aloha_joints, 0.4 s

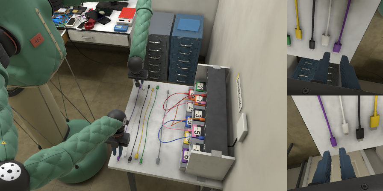R joints 90 52 -125 123 -116 78 -13, 571 -306 53, 1 -31 -95, 100 2 0, 17. L joints 79 42 -112 122 -115 88 -3, 561 183 52, 0 31 -95, -100 -2 0, 21. Torso joints 801. Base. Camera 842 -772 1080, -17 63 -76, 97 23 -3
[1.377, 0.739, -1.951, 2.131, -2.012, 1.543, -0.054, 0.19, 1.570, 0.911, -2.186, 2.148, -2.029, 1.368, -0.229, 0.15, 0.801, 0.000, 0.000, 0.000]

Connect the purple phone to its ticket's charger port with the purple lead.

[1.368, 0.725, -1.951, 2.124, -2.016, 1.543, -0.045, 0.19, 1.554, 0.904, -2.188, 2.138, -2.042, 1.360, -0.223, 0.15, 0.801, 0.000, 0.000, 0.000]
